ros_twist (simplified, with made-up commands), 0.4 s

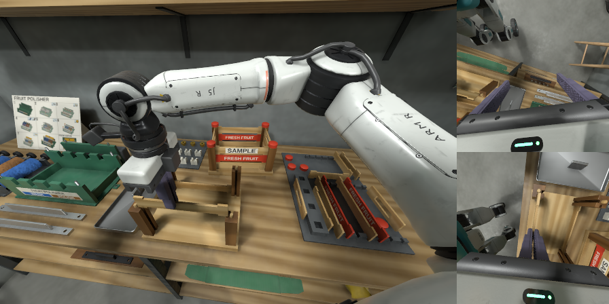R 416 27 199, 1 -1 -100, 90 -44 1, 5. L 381 381 297, 0 0 -100, 0 100 0, 128. Base. Camera 152 -29 527, 75 -27 -60, -34 -94 0

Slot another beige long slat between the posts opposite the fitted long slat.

right_twist: {linear: {x: 0.002, y: 0.000, z: -0.017}, angular: {x: 0.00, y: 0.00, z: 0.00}}
right_gripper: {position: 0.000}
left_twist: {linear: {x: 0.000, y: 0.000, z: 0.000}, angular: {x: 0.00, y: 0.00, z: 0.00}}
left_gripper: {position: 0.128}
cmd_vel: {linear: {x: 0.000, y: 0.000}, angular: {z: 0.000}}
